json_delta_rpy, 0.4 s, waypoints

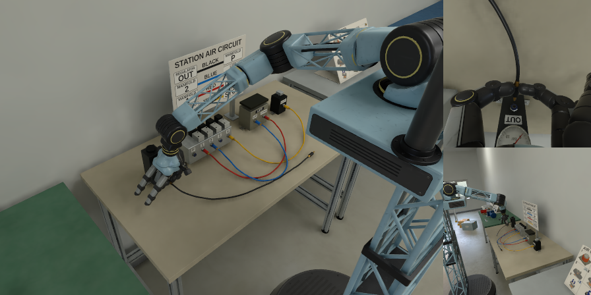R 655 361 48, 15 4 -99, -12 99 3, 5, tips 0 -16 157, 30 126 155, 0 12 159, -30 126 155. Base. Camera -213 828 1008, 59 -50 -63, -65 -76 0

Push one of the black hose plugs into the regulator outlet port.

{"arm": {"position": {"x": 16.1, "y": 3.4, "z": -0.3}, "rotation": {"roll": 0.1, "pitch": 1.8, "yaw": -0.9}, "grip": 0.00, "thumb": {"thumb_x": 0.0, "thumb_y": 17.1, "thumb_z": -10.4}, "index": {"index_x": 0.0, "index_y": 0.6, "index_z": -0.7}, "middle": {"middle_x": 0.0, "middle_y": -26.3, "middle_z": -17.6}, "ring": {"ring_x": 0.0, "ring_y": -0.2, "ring_z": 0.3}}}
